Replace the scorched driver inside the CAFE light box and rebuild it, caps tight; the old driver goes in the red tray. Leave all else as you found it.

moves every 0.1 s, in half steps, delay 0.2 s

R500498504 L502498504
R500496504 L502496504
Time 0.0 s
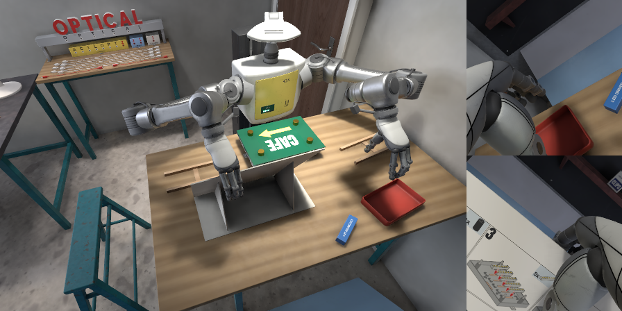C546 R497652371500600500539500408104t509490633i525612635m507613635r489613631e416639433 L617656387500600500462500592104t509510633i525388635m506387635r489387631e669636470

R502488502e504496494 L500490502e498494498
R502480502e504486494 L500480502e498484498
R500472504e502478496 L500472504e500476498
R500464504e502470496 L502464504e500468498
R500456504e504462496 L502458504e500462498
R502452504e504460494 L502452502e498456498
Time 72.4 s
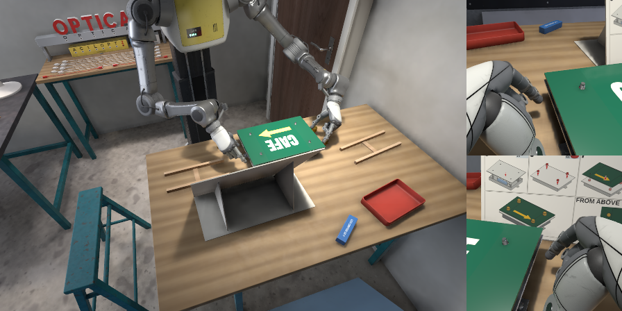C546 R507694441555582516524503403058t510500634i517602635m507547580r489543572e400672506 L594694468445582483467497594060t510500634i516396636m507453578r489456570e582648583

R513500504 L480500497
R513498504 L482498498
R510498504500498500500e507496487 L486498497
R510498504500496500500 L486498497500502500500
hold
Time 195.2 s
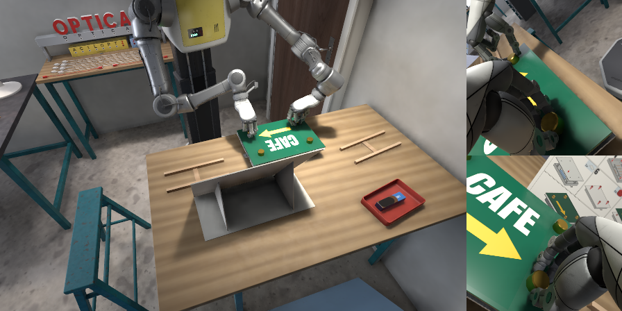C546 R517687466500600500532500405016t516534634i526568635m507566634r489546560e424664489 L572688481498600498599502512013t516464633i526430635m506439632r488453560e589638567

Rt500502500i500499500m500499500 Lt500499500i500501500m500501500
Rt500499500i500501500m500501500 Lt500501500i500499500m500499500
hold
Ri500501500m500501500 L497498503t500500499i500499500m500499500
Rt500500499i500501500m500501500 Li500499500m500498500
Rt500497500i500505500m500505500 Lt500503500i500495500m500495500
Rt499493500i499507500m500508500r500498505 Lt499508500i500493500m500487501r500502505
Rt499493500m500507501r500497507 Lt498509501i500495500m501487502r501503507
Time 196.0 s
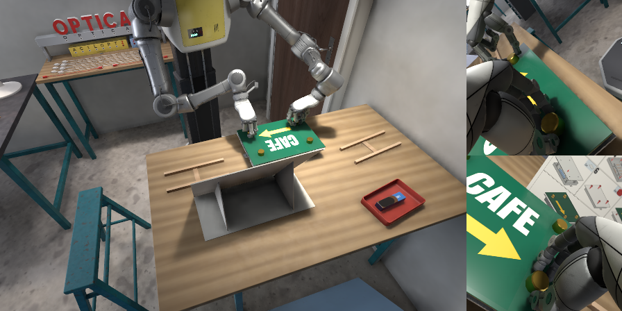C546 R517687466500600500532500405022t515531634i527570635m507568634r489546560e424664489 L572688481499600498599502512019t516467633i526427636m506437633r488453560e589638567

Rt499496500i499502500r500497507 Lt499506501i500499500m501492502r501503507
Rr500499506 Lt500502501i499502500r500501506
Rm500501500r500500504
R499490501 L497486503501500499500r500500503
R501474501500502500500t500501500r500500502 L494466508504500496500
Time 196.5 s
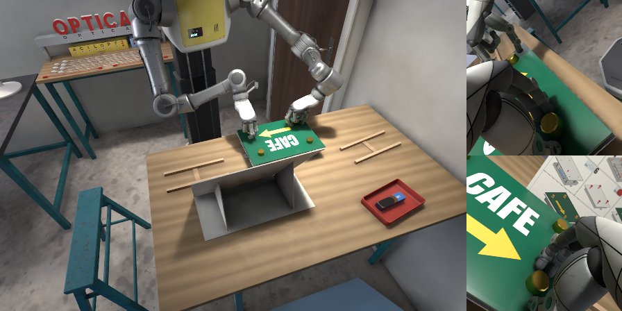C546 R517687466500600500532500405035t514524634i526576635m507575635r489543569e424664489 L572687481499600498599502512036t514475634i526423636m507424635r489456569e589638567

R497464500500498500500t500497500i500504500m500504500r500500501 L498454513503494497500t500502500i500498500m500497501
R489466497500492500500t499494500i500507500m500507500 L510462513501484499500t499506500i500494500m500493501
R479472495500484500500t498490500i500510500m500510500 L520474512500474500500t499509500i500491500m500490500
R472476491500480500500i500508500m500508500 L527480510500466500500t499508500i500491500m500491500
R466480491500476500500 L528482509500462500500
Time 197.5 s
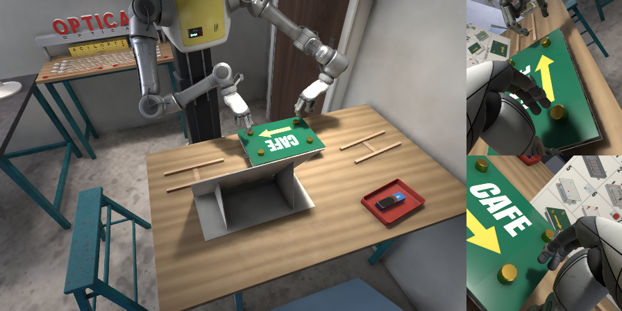C546 R507676463500600500556500417056t513515634i526587635m507587635r489543571e412659481 L582676486500600500585500552056t513485634i525413636m507413636r489456571e594636580

R462486490500470500500 L530484510499462499500
R462484490500472500500 L528484512500462500500
R463484491500472500500 L531484512500462500500
R465484490500472500500 L531486512499462499500
R465484490501474499500 L530484510499464499500
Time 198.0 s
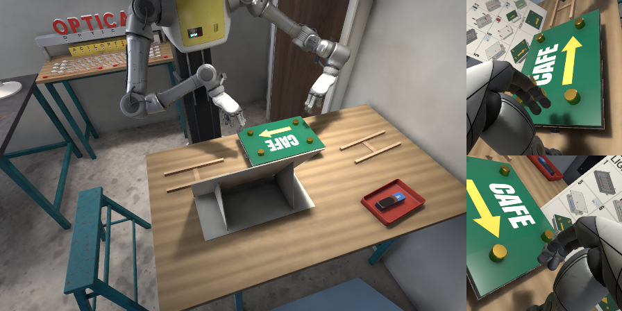C546 R498672460500600500577500436056t513515634i526587635m507587635r489543571e397654475 L591672488500600500562500579056t513485634i525413636m507413636r489456571e594636590

R466486491501476499500 L527486510500466500500
R470488492500478500500 L525486509500468500500
R477490494500482500500 L520490509499474499500
R485492496500488500500 L511492506500484497500
L504496504
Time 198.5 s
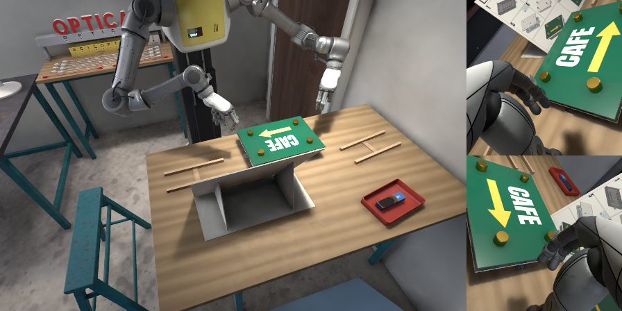C546 R490669458500600499589500455056t513515634i526587635m507587635r489543571e383645470 L599669491499600500534500594056t513485634i525413636m507413636r489456571e594637597

hold
R499498501 L499498501500500500500
hold
hold
hold
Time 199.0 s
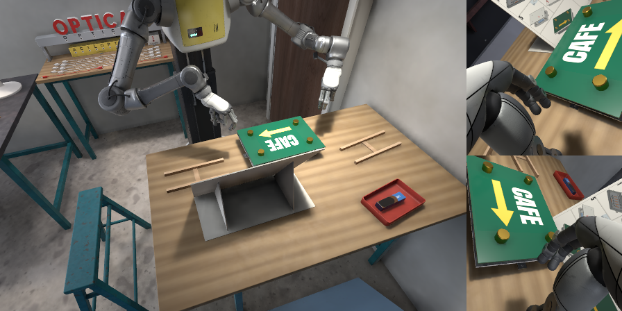C546 R489668457500600500591500458056t513515634i526587635m507587635r489543571e381643469 L600668491500600500529500596056t513485634i525413636m507413636r489456571e593637598

hold
hold
hold
hold
hold
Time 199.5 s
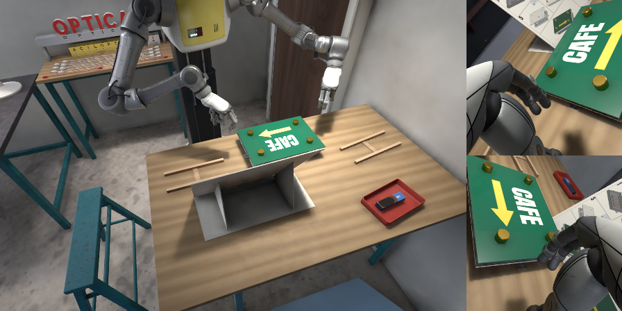C546 R489668457500600500591500458056t513515634i526587635m507587635r489543571e381643469 L600668491500600500529500596056t513485634i525413636m507413636r489456571e593637598

done
